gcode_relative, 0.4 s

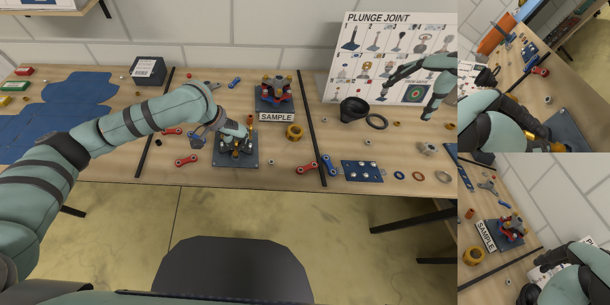R 446 -343 278, 0 0 -100, 94 34 0, 81, tips 13 -10 103, 18 89 104, 3 90 105. L 432 3 90, 0 -1 -100, -16 99 -1, 3, tips 13 -32 104, 17 -46 105, 3 -48 105. Base. Camera 138 3 543, 52 4 -86, 6 -100 -1

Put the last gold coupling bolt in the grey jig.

T2 G91 G1 X-1.4 Y-0.2 Z-6.9 A-0.3 B-0.8 C-4.8 S0.0
